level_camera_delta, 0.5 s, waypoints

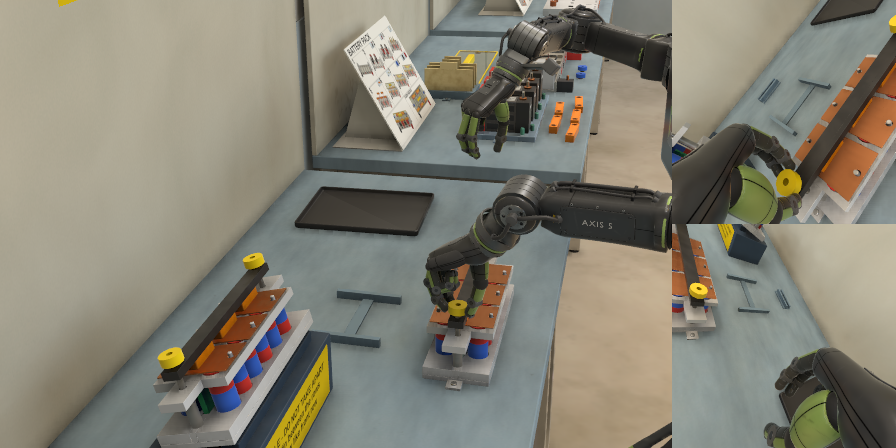R 270 625 1755, 1 100 0, -91 1 -42, 38, tips 15 21 124, 24 73 126, 7 73 125, -10 41 66, -22 40 59. L 156 693 1249, -2 100 0, 77 1 -64, 24, tips 15 -27 125, 24 -65 126, 7 -66 125, -10 -43 56, -22 -41 51. Base. Camera 822, -2 40 91, 100 4 0

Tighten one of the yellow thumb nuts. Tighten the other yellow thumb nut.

R480510367500460501501t499501499i500500500m500500500r500499500l500500500 L500495499501500498515t500507500i500491500m500493500r500502508l501502506 B500500500
